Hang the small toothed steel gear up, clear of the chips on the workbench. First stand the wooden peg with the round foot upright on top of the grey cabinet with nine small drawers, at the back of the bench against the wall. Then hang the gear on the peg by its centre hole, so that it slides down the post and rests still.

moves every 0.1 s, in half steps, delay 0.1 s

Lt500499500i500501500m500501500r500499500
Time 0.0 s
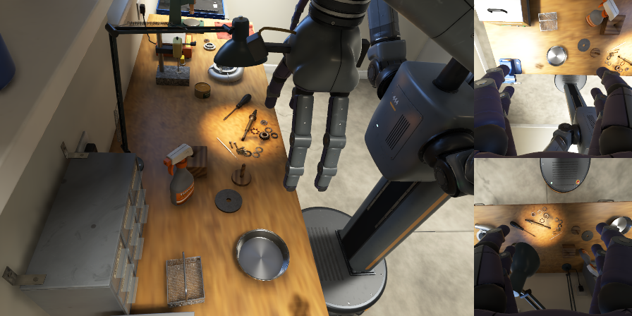C547 R561593460500600500508500400151t522413676i522587676m478587676r478413676e624558540 L530575335500600500492500600151t522588676i522412676m478412676r478588676e623559324

L502510501500502504500t500491500i500509500m500509500r500491500
L502524501500502509500t500488500i500512500m500512500r500488500
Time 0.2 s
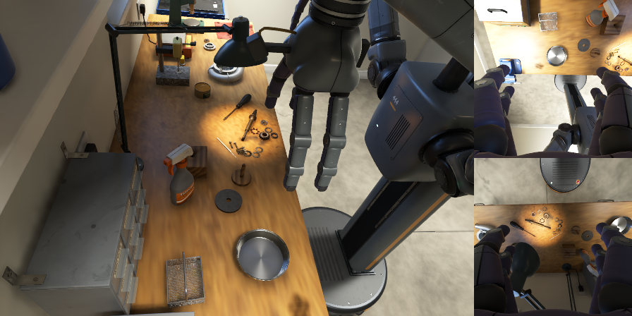C547 R561593460500600500508500400151t522413676i522587676m478587676r478413676e624558540 L530576335499600500492500600150t522585676i522415676m478415676r478585676e624559323

L504540500499504515500t500489500i500511500m500511500r500489500
L505554498499506522500t500492500i500511500m500511500r500489500
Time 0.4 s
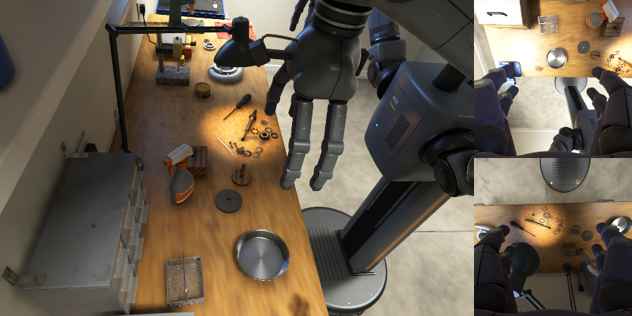C547 R561593460500600500508500400151t522413676i522587676m478587676r478413676e624559540 L530580335493600499494500600132t522576676i522424676m478424676r478576676e629560318

L507556499499508524500t500495500i500511500m500511500r500489500
L506550501500508521500t500495500i500511500m500511500r500489500
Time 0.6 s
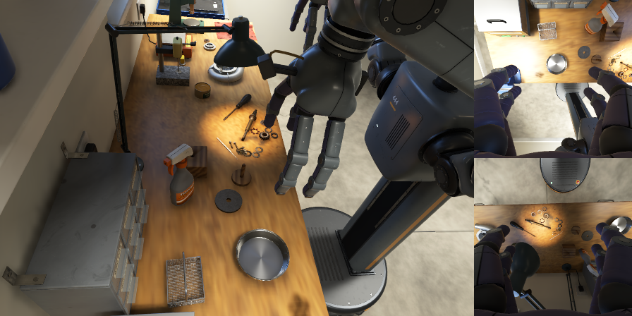C547 R561593460500600500508500400151t522413676i522587676m478587676r478413676e624559540 L530587335484599499496501600121t522571676i522431676m478431676r478569676e636563312

L503532504501504514500t500494500i500511500m500511500r500489500
L499512502t500493500i500511500m500511500r500489500
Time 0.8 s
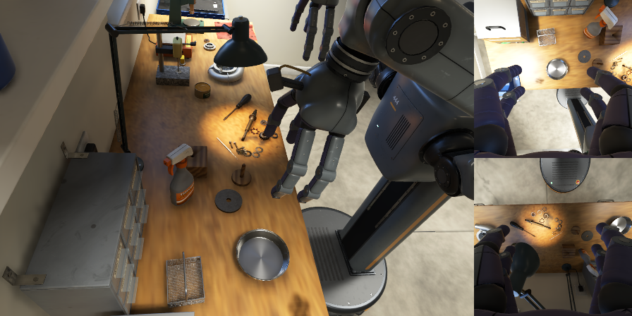C547 R561593460500600500508500400151t522413676i522587676m478587676r478413676e624559540 L531590335478598500498500600112t522568676i522437676m478437676r478563676e639566308

L499502502t500492500i500511500m500511500r500489500
Lt500492500i500512500m500512500r500488500
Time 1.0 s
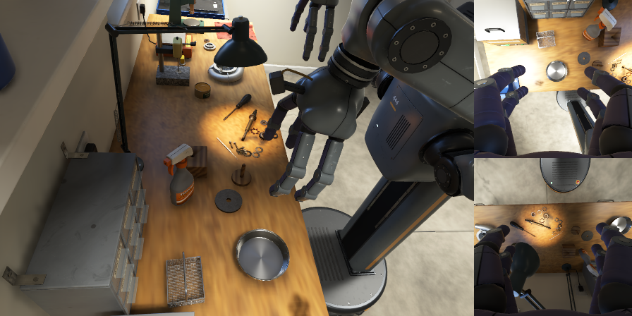C547 R561593460500600500508500400151t522413676i522587676m478587676r478413676e624558540 L530591335478597500498500600100t522563676i522444676m478444676r478556676e640566308

Lt500491500i500512500m500512500r500488500
Lt500491500i500512500m500512500r500488500
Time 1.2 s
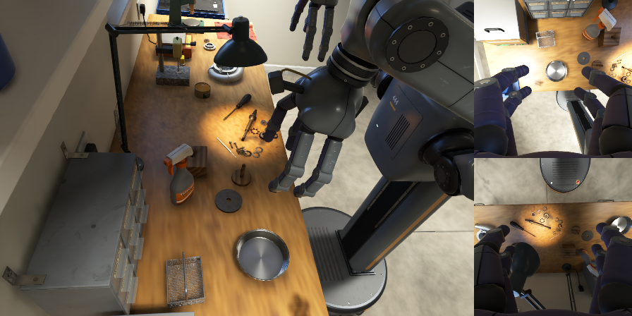C547 R561593460500600500508500400151t522413676i522587676m478587676r478413676e624559540 L530591335478598500498500600087t522558676i522452676m478452676r478548676e640566308

L502500496t500491500i500512500m500512500r500488500
L503498495500498500500t500491500i500512500m500512500r500488500
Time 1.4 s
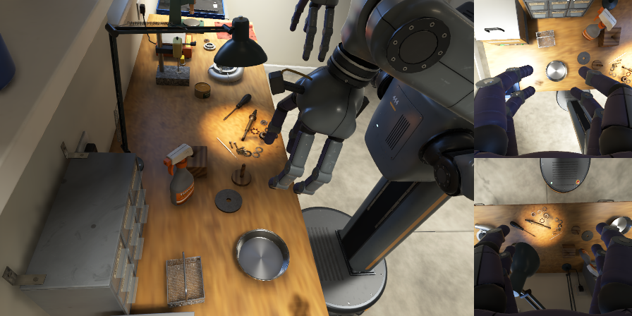C547 R561593460500600500508500400151t522413676i522587676m478587676r478413676e624558540 L531591335478598500498500600074t522552676i522459676m478459676r478541676e640566308

L503498490502496501500t500489500i500511500m500511500r500489500
L505498487502496501500t500488500i500506500m500506500r500494500
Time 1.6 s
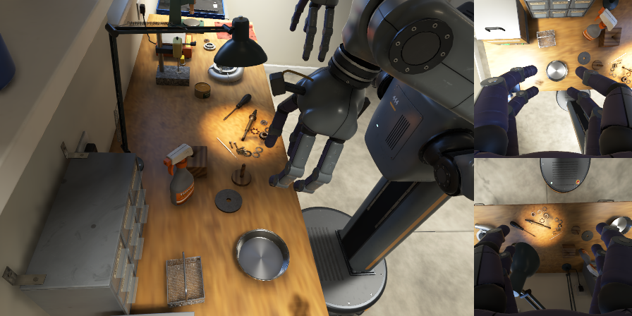C547 R561593460500600500508500400151t522413676i522587676m478587676r478413676e624558540 L531591334478597500497499600061t522546676i522466676m478466676r478534676e640567307

L508496481503494504500t500488500i500504500m500504500r500496500
L509496478503492504500t500498499i500503499m500503499r500497499
